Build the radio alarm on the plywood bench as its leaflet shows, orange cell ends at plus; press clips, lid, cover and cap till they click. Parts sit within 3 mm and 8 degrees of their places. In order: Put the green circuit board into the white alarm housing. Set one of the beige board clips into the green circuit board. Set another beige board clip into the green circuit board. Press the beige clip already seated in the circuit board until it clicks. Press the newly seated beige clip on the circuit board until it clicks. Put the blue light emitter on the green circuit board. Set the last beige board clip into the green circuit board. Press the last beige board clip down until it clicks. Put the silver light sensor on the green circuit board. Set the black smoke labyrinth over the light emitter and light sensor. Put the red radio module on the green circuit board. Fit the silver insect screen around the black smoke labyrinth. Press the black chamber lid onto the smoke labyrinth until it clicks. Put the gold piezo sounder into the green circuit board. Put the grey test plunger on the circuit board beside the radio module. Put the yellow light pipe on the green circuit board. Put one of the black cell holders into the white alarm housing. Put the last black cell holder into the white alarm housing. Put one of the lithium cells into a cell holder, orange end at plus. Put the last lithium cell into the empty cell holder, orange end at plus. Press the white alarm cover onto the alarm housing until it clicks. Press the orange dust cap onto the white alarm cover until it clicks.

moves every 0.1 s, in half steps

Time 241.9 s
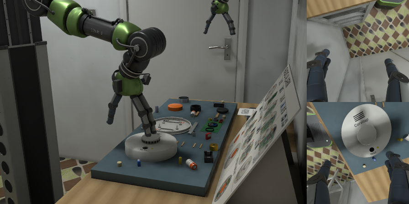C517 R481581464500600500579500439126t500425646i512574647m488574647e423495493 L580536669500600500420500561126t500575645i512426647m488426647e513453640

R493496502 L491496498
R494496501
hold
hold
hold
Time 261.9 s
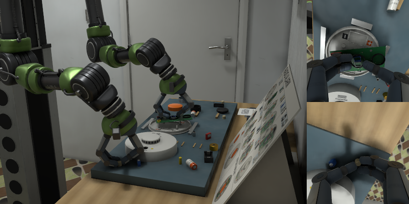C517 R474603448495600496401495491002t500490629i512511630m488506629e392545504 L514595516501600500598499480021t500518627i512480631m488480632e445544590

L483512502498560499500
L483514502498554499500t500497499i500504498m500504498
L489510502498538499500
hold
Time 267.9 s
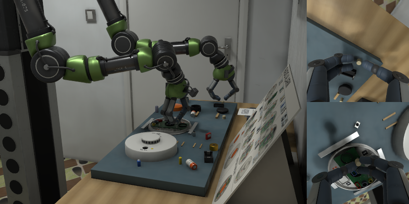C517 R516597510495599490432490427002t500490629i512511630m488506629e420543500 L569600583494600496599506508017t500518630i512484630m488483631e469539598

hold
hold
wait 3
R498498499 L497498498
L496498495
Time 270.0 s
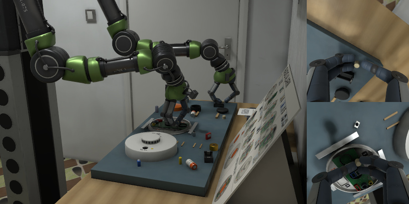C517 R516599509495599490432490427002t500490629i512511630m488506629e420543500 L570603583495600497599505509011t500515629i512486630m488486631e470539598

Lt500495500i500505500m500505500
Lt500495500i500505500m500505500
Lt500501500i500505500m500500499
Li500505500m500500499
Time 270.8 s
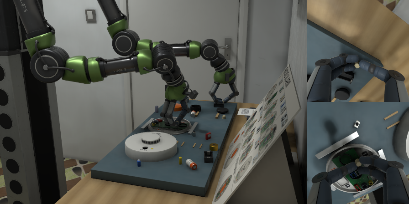C517 R516599509495599490432490427001t500490628i512511630m488506629e420543500 L570603583495600497599505509002t500511629i512493630m488489631e470539598

Lt500496498
Lm500505497
hold
hold
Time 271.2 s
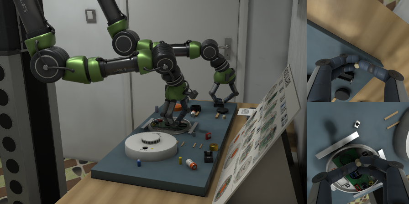C517 R516599509495599490432490427001t500490628i512512631m488506629e420543500 L570603583495600497599505509001t500510629i512494629m488489631e470539598

hold
R498502499
R498504499t500501499i500496499
Ri500499500
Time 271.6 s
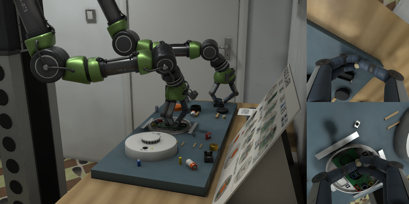C517 R516599509495599490432490427002t500490628i512512631m488506629e420543500 L570603583495600497599505509001t500510629i512494629m488489631e470539598

R497502500t500499500i500501500m500501500
R497502500t500498500i500502499m500502500
Rt500496500i500503499m500504500
Rt500497500
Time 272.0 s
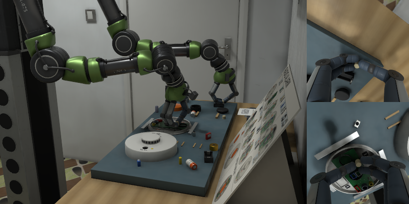C517 R516600509495599490432490427007t500487628i512514630m488509629e420543500 L570603583495600497599505509001t500510629i512494629m488489631e470539598

Ri500502500m500503500
Rt500499501i500499501m500504501
R498496499t500499501
R498486499t500499501i500499500m500503501
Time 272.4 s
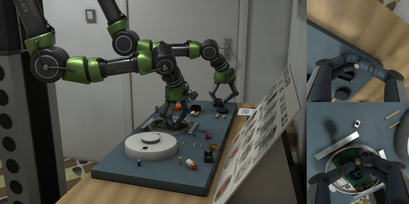C517 R516600509495599490432490427010t500486629i512514631m488513629e420543500 L570603583495600497599505509001t500510629i512494629m488489631e470539598

R497478498501502498500m500502501
R493478492505514496500t500499500
R490484487510526493500
R488492483514534491500
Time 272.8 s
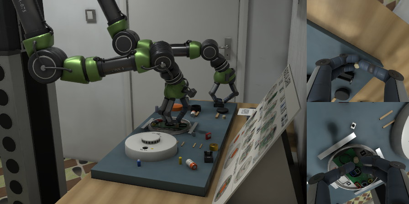C517 R515597508497600494427493432012t500485629i512514630m488514630e418543500 L570603583495600497599505509001t500510629i512494629m488489631e470539598

R488496483514534491500
R491500488510524493500
R495504494
R497510498
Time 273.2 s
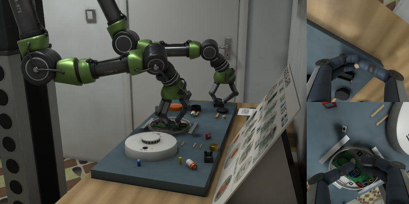C517 R514597507500600500419500442012t500485629i512514630m488514630e413544499 L570603583495600497599505509001t500510629i512494629m488489631e470539598

R497516500
R497520500
R497522500
R497526500t500499502
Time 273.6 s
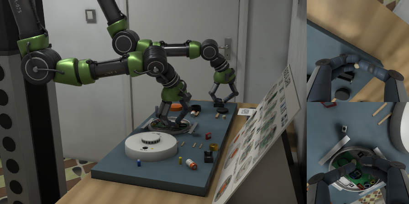C517 R515598507501600500418501442010t500487626i512514630m488514630e413544499 L569603583495600497599505509001t500510629i512494629m488489631e470539598

R496530499t500498503
Rt500496504
Rt500495506
Rt500493507
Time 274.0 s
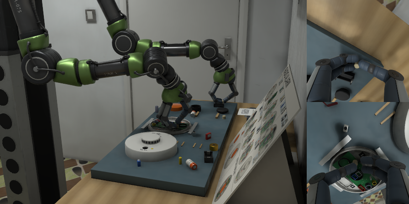C517 R515599507502600500418501442007t500490624i512514630m488514630e414544499 L569603583495600497599505509001t500510629i512494629m488489631e470538598

Rt500492508
Rt500490509
Rt500489510
Rt500488511
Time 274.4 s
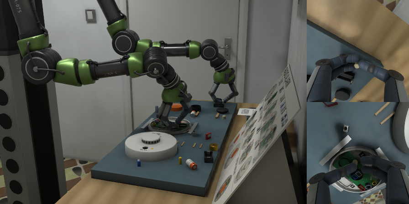C517 R515599507502600500418502442008t500489625i512514630m488514630e414544499 L569603583495600497599505509001t500510629i512494629m488489631e470538598

Rt500487511
R491522496t500487511 L500496497
R491508496499500504500t500486511 L494484491
R490494490498502506500t500485511 L487472480
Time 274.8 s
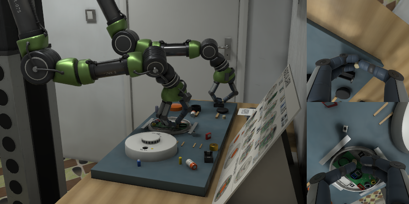C517 R515598507502600500418501442010t500487629i512514630m488514630e413544499 L569602583495600497599505509001t500510629i512494629m488489631e470538598

R483486472500510510500t500485510 L467466458
R477480451501518516500t500486508 L447468434
R465476419502530521500 L430472413500500503500t500498500m500506497
R454474394504540528500t500495502 L419476400
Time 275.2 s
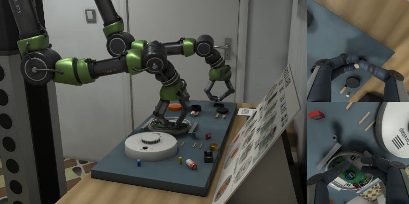C517 R511595499494600502413495451024t500473637i512514630m488514630e413544498 L562598573495600497599506509002t500510629i512494629m488489631e464541596

R448472379506546532500t500505496 L414482394
R444474371508548533500t500510493 L411486392499500504500
R443476368511550533500t500510493 L411490392
R443478368512550531500 L412494390
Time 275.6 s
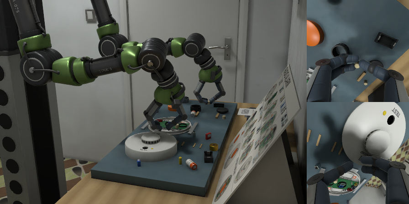C517 R504592482480598509406484471015t500481631i512514630m488514630e415544495 L550596559493600497599507509002t500510630i512494629m488489631e457542594

R443482368515550531500t500503498 L412496390
R444484367517550530500 L412498390499500504500t500497498
R443488368519550529500 L412498390
R445492372520548527500 L414500391
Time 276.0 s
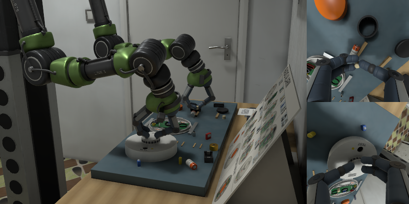C517 R494589460469591527405468497013t500484630i512514630m488514630e419542488 L536595539492600497599508509002t500510629i512494629m488489631e453543591

R453498393516540522500 L413504393499502504500
R462502417514530515500 L416506398
R475504449508518509500 L429510415
R486502475504510505500 L445512437
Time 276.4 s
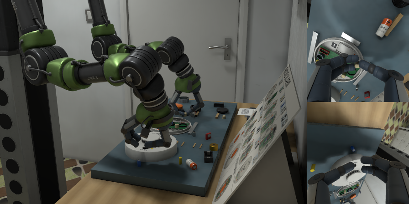C517 R489590447467586539409460509013t500484630i512514630m488514630e422540481 L523596524491600497599510508002t500510629i512494629m488489631e451543587

L466510462
hold
hold
L497500500499500502500
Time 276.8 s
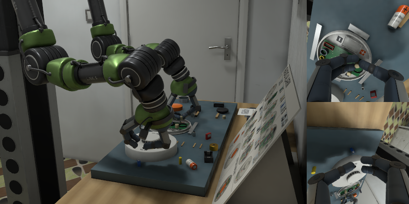C517 R489590447466586539409460510013t500484630i512514630m488514630e423540480 L520598520490599497599510508002t500510629i512494629m488489631e451542585

hold
L499498502
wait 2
R499500504
R498500506 L499498504
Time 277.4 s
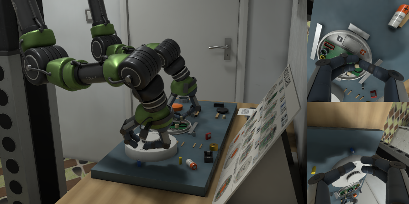C517 R489590447466586539409460510013t500484630i512514630m488514630e423540480 L520598520490599497599511508002t500510629i512494629m488489631e451542585

hold
hold
hold
hold
Rt500497503i500503503m500503503
